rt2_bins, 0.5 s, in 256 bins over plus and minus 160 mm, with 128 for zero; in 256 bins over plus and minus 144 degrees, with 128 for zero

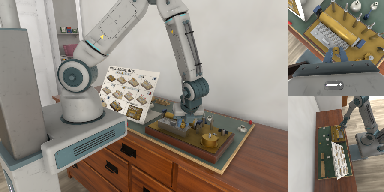R 368 -262 110, 39 36 -85, 69 -73 0, 23. Base. Camera -273 -589 462, 72 62 -31, 65 -76 0

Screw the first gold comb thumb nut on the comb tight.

0 129 129 128 126 130 135 174 128 128 128
